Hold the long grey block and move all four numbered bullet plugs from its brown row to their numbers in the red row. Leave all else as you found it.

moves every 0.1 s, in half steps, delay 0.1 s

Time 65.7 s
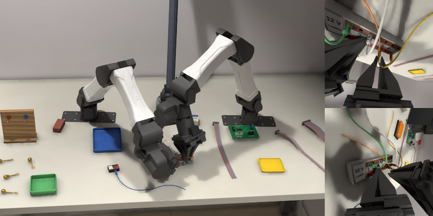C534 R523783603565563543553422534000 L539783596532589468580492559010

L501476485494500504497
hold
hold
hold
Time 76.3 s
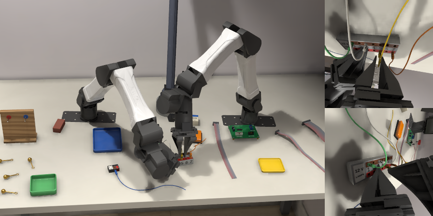C534 R523784603564563543553422534000 L534782599508589456599497512013

R429684459459480547500 L496526505
L496522500
hold
hold
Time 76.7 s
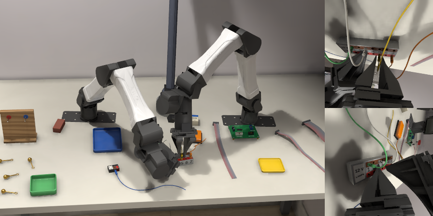C534 R523784603564564543553423535000 L534784600508589455599497512013

hold
L499516502499498497487
hold
hold
hold
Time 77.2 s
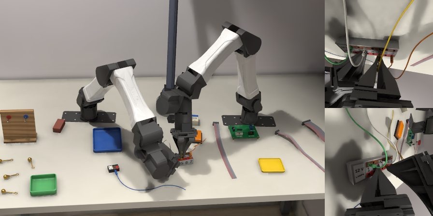C534 R523784603564564543553423535000 L534784600509589455599497512005

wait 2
L484466474483458507500
L474426454470418512500
L480418455469382509500
L488418461470372507500
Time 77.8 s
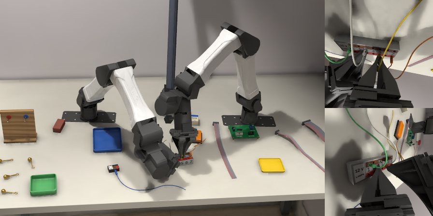C534 R523784603564564543553423535000 L534784600516589456597496525005

L484416456466428515500
L475412450463500526500
L466408439457570528500
L455400429454618531500
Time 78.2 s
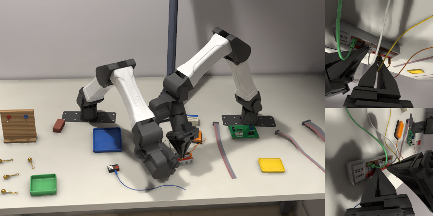C534 R523784603564563543553423535000 L534783600531588464583493555005

L444390424450648529500
L436384422449652526500
L439392425454588522500
R430680461459480547500 L447402432458506517500
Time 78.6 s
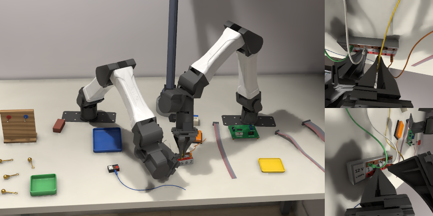C534 R523784603564563543553423535000 L534783600501589455600501504005

L458410440463432513500
L474416449467378513500
L488424456470348507500
L512458479480348504500
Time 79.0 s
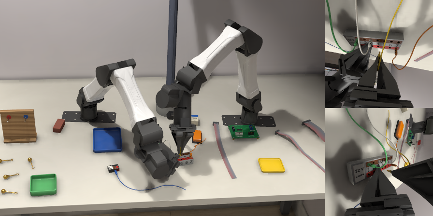C534 R523784603564563543553423535000 L529775595506585448598504517005

L544510515503412495500
L549536531511494487500
L531522522503566490500
L504498502491618496500
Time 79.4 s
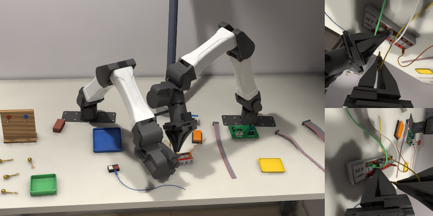C534 R523784603564563543553423535000 L531774594525585453583506555005

L474470481481650506500
L450452460476652513500
L451464458480588510500
L461484470488508503500
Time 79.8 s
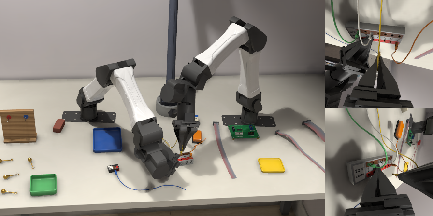C534 R523784603564563543553423535000 L533774596498584446600506504005

L483504489498436499500
L505514504506384496500
L524516519510354494500
L543514530511350492500
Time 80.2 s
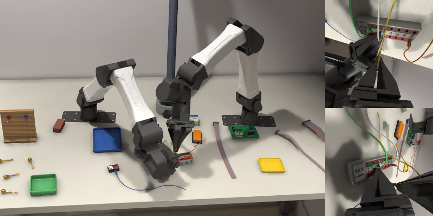C534 R523784603564563543553423535000 L527773593503583444598508518005

L546504529508408493500
L537496525502482496500
L523488511496548498500
L505480494488594501500
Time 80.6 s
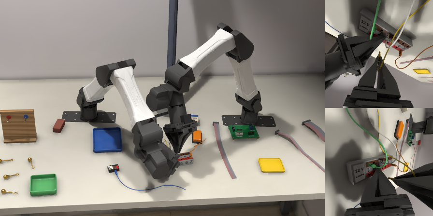C534 R523784603564563543553423535000 L531775595526586455583505556005

L484468479481622506500
L461462465477632511500
L460466463480612510500
L464474469481582506500
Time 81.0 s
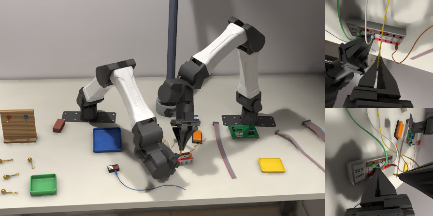C534 R523784603564563543553423535000 L533774597504584447599505515005

hold
hold
hold
hold
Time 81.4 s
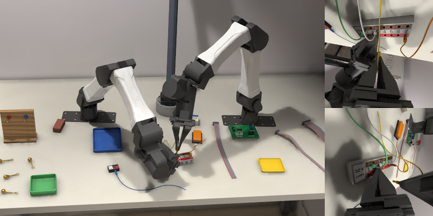C534 R523784603564563543553423535000 L529773594489581443599507489005

hold
R445652466468484538500 L496500503503506499500
R460624473476488531500 L496508509509506495500
R469594481484492523500 L495516520517508488500
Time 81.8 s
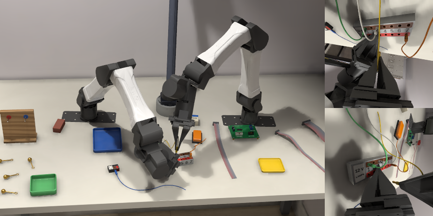C534 R523784603564563543553423535000 L529772593487581443599506487005

R479568488492496516500 L494526530524512483500
R488538497500498509500 L495536533528512480500
R496508503505502503500 L501544534525512481500
R502480501503502499500 L507550537521510484500
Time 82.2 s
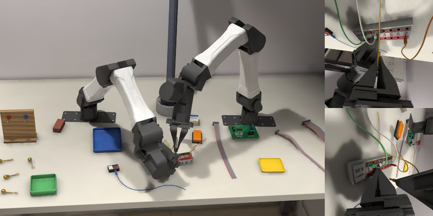C534 R523783603565563543553422534000 L528775595490585449599503485005

R502454496502506496500 L509552531517510488500
R492454494502514492500 L506542523
R479456492504524487500
R466460488504534482500
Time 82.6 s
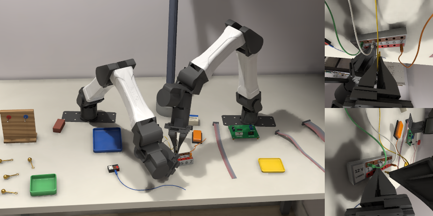C534 R523782603566562543553421532000 L529779598493589454599499483005

R453466482506542478500 L501524512
R452474474504546478500
R455480474502544477500 L500520509504504497500
R463482475502540479500
